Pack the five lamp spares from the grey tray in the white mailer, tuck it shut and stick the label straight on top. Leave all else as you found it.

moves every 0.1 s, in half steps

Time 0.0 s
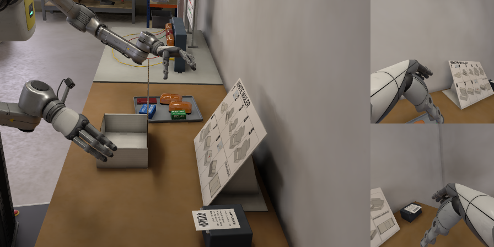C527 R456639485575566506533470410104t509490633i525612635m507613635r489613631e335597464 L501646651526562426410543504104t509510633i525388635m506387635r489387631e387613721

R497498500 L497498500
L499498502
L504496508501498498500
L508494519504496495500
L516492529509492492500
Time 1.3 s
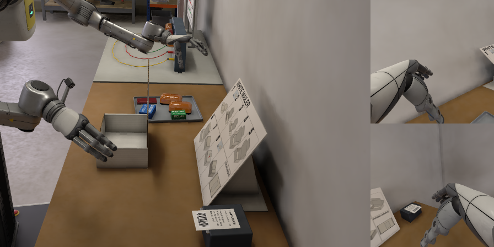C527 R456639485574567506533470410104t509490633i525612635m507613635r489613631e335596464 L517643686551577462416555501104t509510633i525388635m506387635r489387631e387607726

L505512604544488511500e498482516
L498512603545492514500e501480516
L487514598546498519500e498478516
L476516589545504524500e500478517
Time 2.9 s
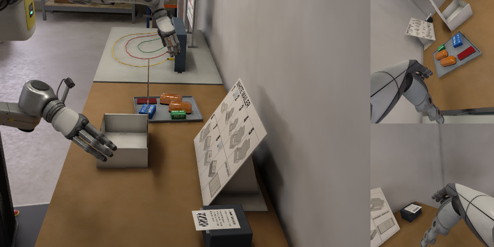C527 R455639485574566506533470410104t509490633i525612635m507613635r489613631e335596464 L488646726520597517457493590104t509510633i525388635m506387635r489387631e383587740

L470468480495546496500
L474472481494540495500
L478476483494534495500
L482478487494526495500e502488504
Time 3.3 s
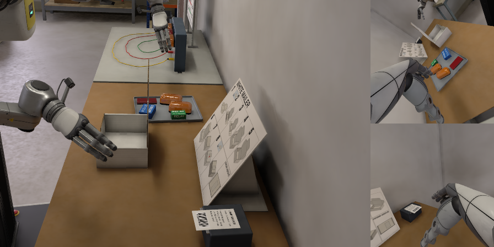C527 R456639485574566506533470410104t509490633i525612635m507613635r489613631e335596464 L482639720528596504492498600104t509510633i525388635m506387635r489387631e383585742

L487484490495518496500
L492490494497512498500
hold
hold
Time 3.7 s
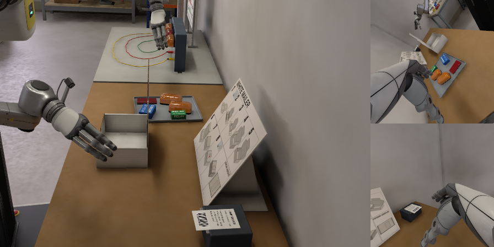C527 R456639485574566506533470410104t509490633i525612635m507613635r489613631e335596464 L480637719531595499502500600104t509510633i525388635m506387635r489387631e382584742

hold
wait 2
L496496499
hold
hold
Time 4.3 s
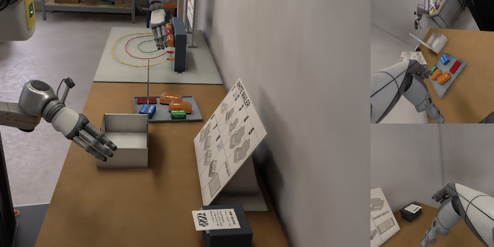C527 R456639485574567506533470410104t509490633i525612635m507613635r489613631e335596464 L480637719531595499502500600104t509510633i525388635m506387635r489387631e382583742

hold
B496496493
B486486479
B475476464
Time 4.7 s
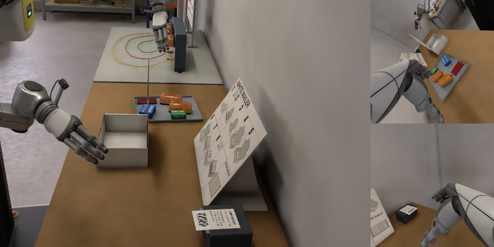C527 R451639480574567503531470410104t509490633i525612635m507613635r489613631e329596462 L482638714530595497505501600104t509510633i525388635m506387635r489387631e384583738

B468471456
B469471457
B476477466
B488488482
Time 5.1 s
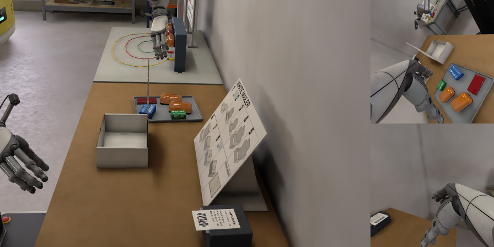C527 R425640451575566495520471406104t509490633i525612635m507613635r489613631e304596450 L483635679531595496517499599104t509510633i525388635m506387635r489387631e391583718

hold
hold
hold
hold
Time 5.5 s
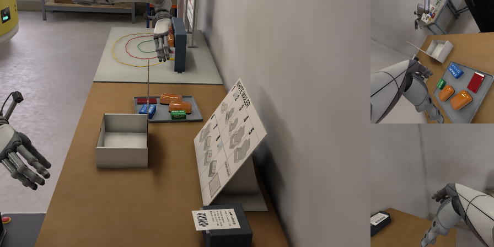C527 R425639452574567494519470406104t509490633i525612635m507613635r489613631e302597450 L486638680530595494517501598104t509510633i525388635m506387635r489387631e393584717

hold
hold
hold
hold
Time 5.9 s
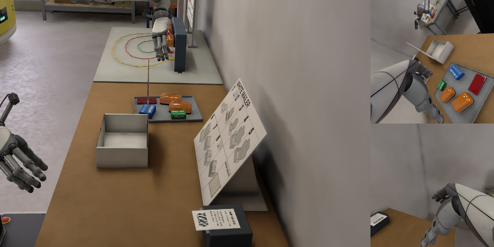C527 R424639451575566494519471406104t509490633i525612635m507613635r489613631e302596450 L485636678530595494517500598104t509510633i525388635m506387635r489387631e392583717

hold
hold
R496506499e500508500 L496504499e500508500
R497522498e503522500 L496518499e501522498
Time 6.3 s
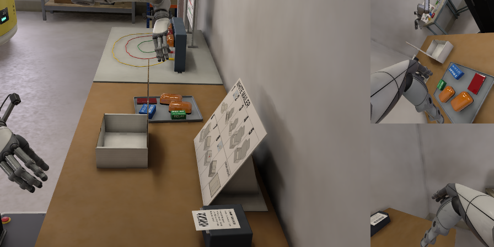C527 R424640451574566494519470406104t509490633i525612635m507613635r489613631e302597450 L485638679530595494517500598104t509510633i525388635m506387635r489387631e392584717

R498536499e502538501 L498536499e502536497
R500548500e500546503 L500548500e502544497
R499548502e500548503 L500548500e501546498
R497542500e500544500 L497542500e500544500
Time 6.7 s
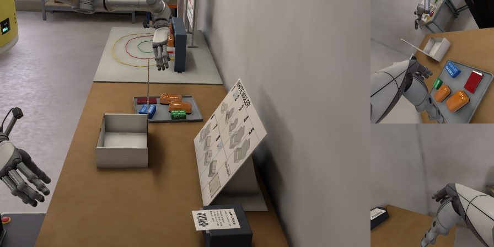C527 R425650451574566494519470406104t509490633i525612635m507613635r489613631e302606450 L485648678530595494517500598104t509510633i525388635m506387635r489387631e392593716

R496540499e500544500 L496540499e500544500
R496536499e502540497 L496532499e502540501
R498522499e502528494 L498520499e502530501
hold
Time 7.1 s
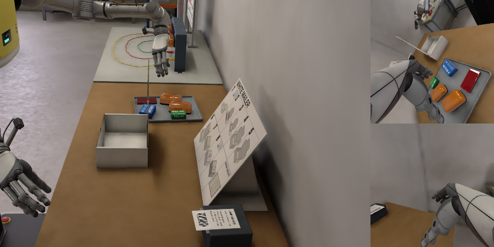C527 R424657451574567494519470406104t509490633i525612635m507613635r489613631e302614450 L485654678530595494517500598104t509510633i525388635m506387635r489387631e392601717

hold
R497498500 L497498500
hold
hold
L503512500t500497501i500503501m500504500r500504500
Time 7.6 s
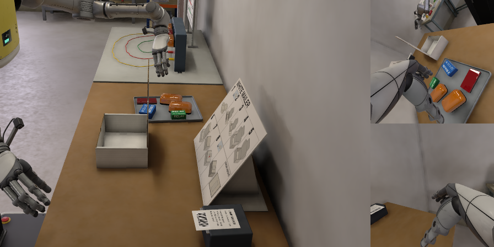C527 R424656451574566494519470406104t509490633i525612635m507613635r489613631e302614450 L485654678530595494517500598104t509510633i525388635m506387635r489387631e392601717

L508528499t500496501i500502501m500501500r500506500
L514550498t500486503i500507502m500504501
L517564498501502498500t500499500i500501500m500502500r500501500
L514556498t500499499i500502499m500506500r500503500
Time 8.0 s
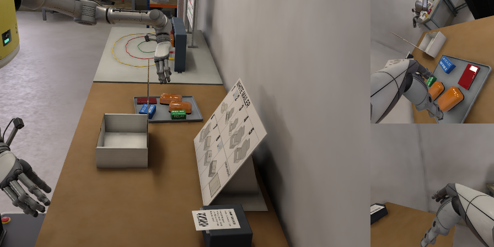C527 R424657451574567494519470406104t509490633i525612635m507613635r489613631e302614450 L488664678530595494518500598092t510501635i525395637m506391636r489392631e396606713

L510536500t500502498i500503498m500504499r500505500
L503516500t500498499i500504498m500505500
Lt501496500m500505500r500504500
L498498499t501496500i500498499r500503500
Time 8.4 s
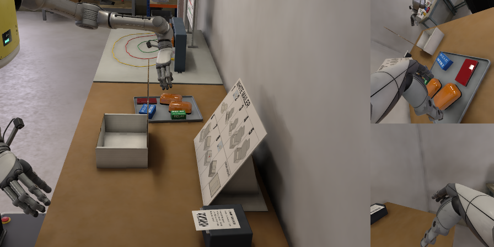C527 R424657451574566494519470406104t509490633i525612635m507613635r489613631e302614450 L490670678530595494518500598086t510501634i524400635m506397635r489397631e397608710

Lt501495500i500501500m500504500r500504500
Lt501495500i500505500m500505500r500505500
Li500503500m500501500
Lt500488501i500507501m500504500
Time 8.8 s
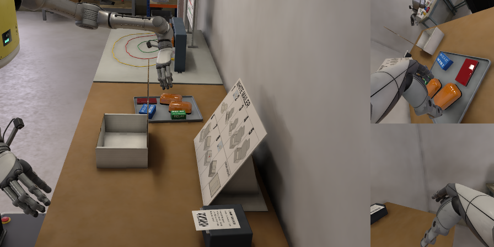C527 R424657451574567494519470406104t509490633i525612635m507613635r489613631e302614450 L490670678530595494518500598077t511496634i524403635m506402635r489403631e397608710

Lt500497500i500502500r500502500
Lt501496500i500504500m500506500r500505500
Lt500498500i500503500m500505500r500505500
Li500504500m500505500r500505500
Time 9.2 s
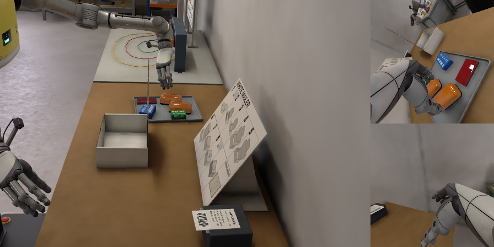C527 R424657451574566494519470406104t509490633i525612635m507613635r489613631e302614450 L490670678530595494518500598066t512490634i524407636m506407635r489407631e397608710

Lt501497500i500504500m500505500r500504500
Li500504500r500503500
Lt500496500i500502500m500501500
Lt500490499i500506499m500503499
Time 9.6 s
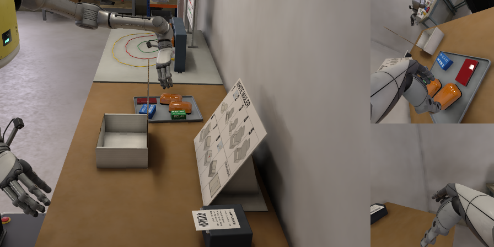C527 R424657451574567494519470406104t509490633i525612635m507613635r489613631e302614450 L490670678530595494518500598059t512487634i524411636m506412635r489411631e397608710

Lt500500499i501500500m500501500
Lt500502500
Lt499505500i500498500m500499500
Lm500499500
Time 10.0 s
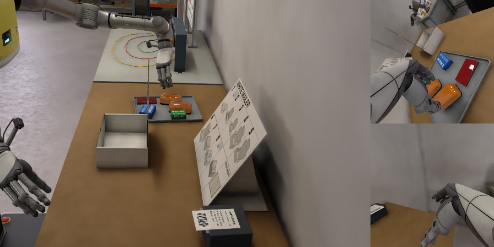C527 R424657451574567494519470406104t509490633i525612635m507613635r489613631e302614450 L490670678530595494518500598056t513485634i525412636m506413635r489411631e397608710

hold
L497500500t500501500i500499500
L497510500
L498524499500498500500t500502500i500498500m500498500r500499500
L500542500t500501500i500499500
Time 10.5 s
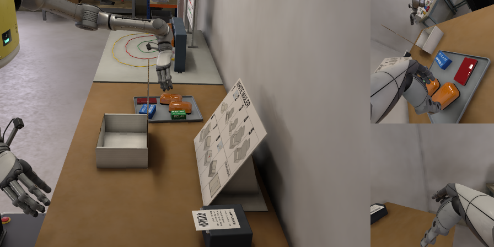C527 R424657451574566494519470406104t509490633i525612635m507613635r489613631e302614450 L490673678530595495518500598059t512487634i525411635m506411635r489411631e397610709

L500556500m500499500
L497556500
L498548499t500499500i500501500m500502500r500501500
L497536500t500495500i500502500m500501500
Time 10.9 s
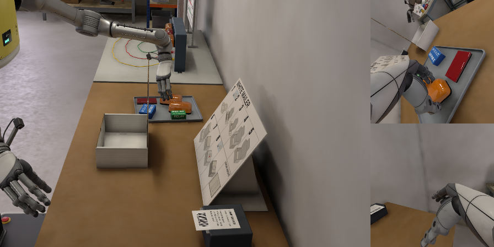C527 R424657451574567494519470406104t509490633i525612635m507613635r489613631e302614450 L490685678530595494518500598059t512487634i525411635m506412635r489411631e399615705

L497524500t500499500i500501500
L497510500
L498502499
hold
Lt500498500i500502500m500502500r500502500
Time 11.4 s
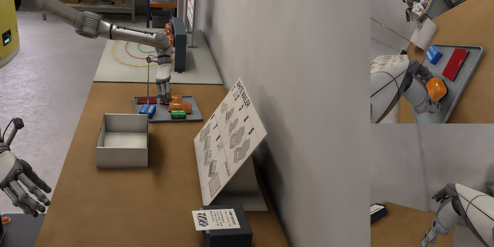C527 R424657451574567494519470406104t509490633i525612635m507613635r489613631e302614450 L490688678530595495517500598057t513486634i525412635m506412635r489411631e399616704

Lt501495500i500505500m500505500r500505500
hold
Lt501496500i500505500m500505500r500505500
Lt501496500i500505500m500505500r500505500
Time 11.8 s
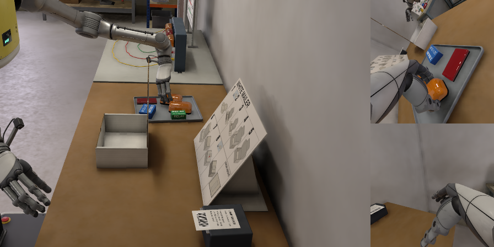C527 R424657451574567494519470406104t509490633i525612635m507613635r489613631e302614450 L490688678530595495517500598048t513482634i525417635m506417635r489416631e399616704

Lt500501500m500505500r500505500
Lt500493499m500501499r500504500
Lt501483497i499506499m500502499
Lt502475495i499510498m500504499
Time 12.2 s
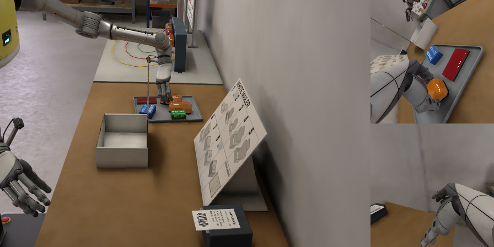C527 R424657451574567494519470406104t509490633i525612635m507613635r489613631e302614450 L490688678530595495517500598046t514480634i525419635m506418635r489421631e399616704

Lt502477496m500505499r500504499
Lt502477495i499513497m500508498
Lt501478495
Lt501479496i499513498
L497496500t501480496i499512498m500507499
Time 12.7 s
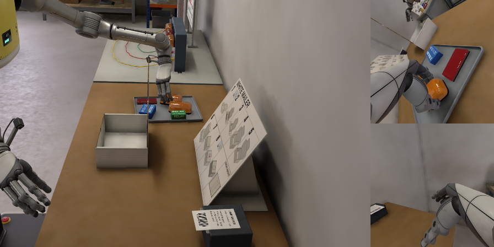C527 R424657451574567494519470406104t509490633i525612635m507613635r489613631e302614450 L490688678530595495517500598045t514480634i524419635m506418635r489421631e399616704

L497482500t501480496
L498462499t501480496i500511498m500506499r500503500e495478516
L492434494500498500500t501481496
L481416486t501481496
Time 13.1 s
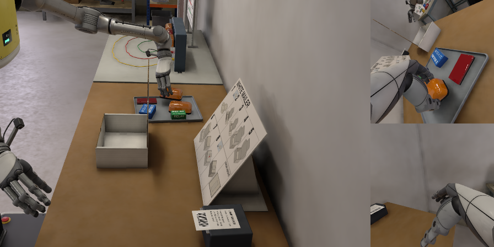C527 R425657451574567494519470406104t509490633i525612635m507613635r489613631e302614450 L489678677530595495517499599045t514480634i525419635m506418635r489421632e397612708

L460426467500498500500t501482496i499510498r500504499
L441446448498496499500t501482497
L428468436497494500500t501483497
L423480430497494500500t501482497
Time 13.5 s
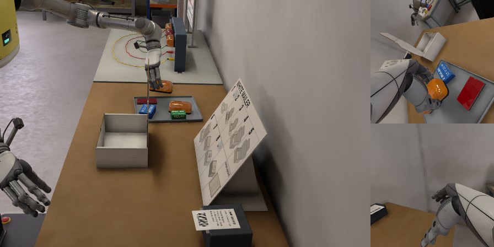C527 R424657451574566494519470406104t509490633i525612635m507613635r489613631e302614450 L476667666531595497513499599045t514480634i525419635m506419635r489422631e387609716

L421484428499494502500t501482497i499509499m500505499
L421486428499494502500t501482497
L426486425497494500500t501482497r500503500
L432488421498494499500t501482497
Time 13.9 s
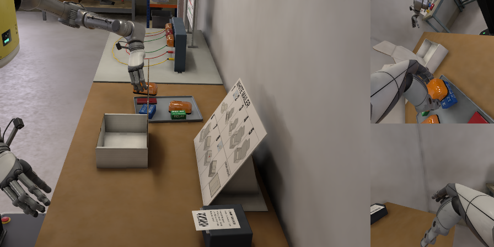C527 R424657451574566494519470406104t509490633i525612635m507613635r489613631e302614450 L461664650531595498508499600045t514480634i525419636m507419636r489421632e377610720

L439490414498494499500t501483497
L448490409497494500500t501483497
L459492404499492502500t501484497r500504499
L470494400500492500500t501484497i499509498
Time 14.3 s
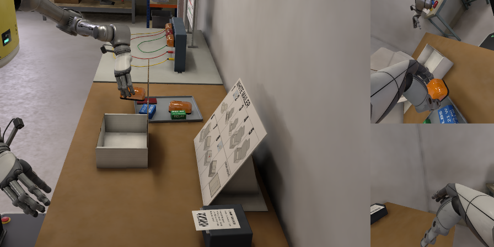C527 R424657451574567494519470406104t509490633i525612635m507613635r489613631e302614450 L451663630530595500502499600045t514480634i525419636m507419636r489422632e376617716

L481498398498494499500t501484497
L491500398498494499500t501484497r500503499
L498500396498494499500t501483497
L504500395498494499500t501483497
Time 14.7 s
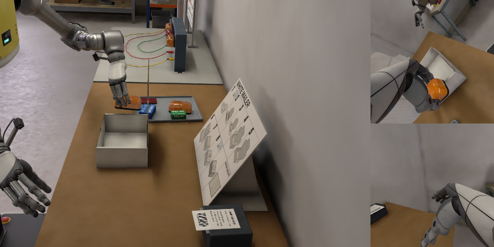C527 R424657451574567494519470406104t509490633i525612635m507613635r489613631e302614450 L450663608531595501497500600045t514480634i525419635m507419636r489422631e384630702

L507500398498494499500t501483497e544552411
L506500405500496500500t501483497e540544413
L504500428500496500500t501483497
L502500454t501483497
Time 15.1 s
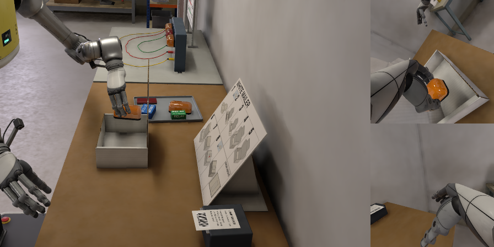C527 R424657451574567494519471406104t509490633i525612635m507613635r489613631e302614450 L451664589530595502493500600045t514480634i525419635m507419636r489422631e393639685

L498500479t501483497
Lt500483497
L498498503498500499500t500483497
Lt500483497
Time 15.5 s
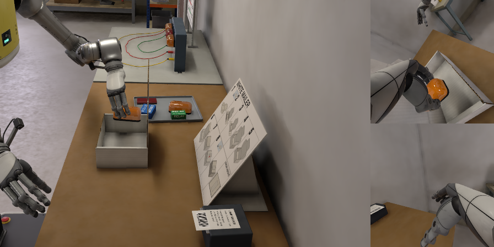C527 R424657451574567494519470406104t509490633i525612635m507613635r489613631e302614450 L451664588531595502493500600045t514480634i525419635m507419636r489422631e393640682

L499500502t500483497
L499514502t500483497
L499532502t500483497
L499554502t500483497
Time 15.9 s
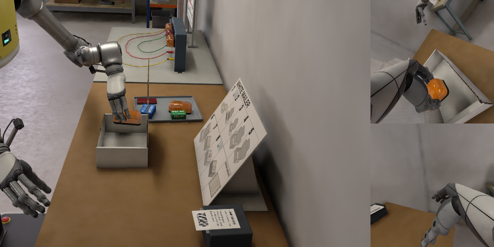C527 R424657451574567494519471406104t509490633i525612635m507613635r489613631e302614450 L452669588530595502493500600045t514480634i525419635m507419636r489422631e392641682

L499572502t500483497
L496576502t500483497i500509499
L496568502t500483497
L496550502t500483497
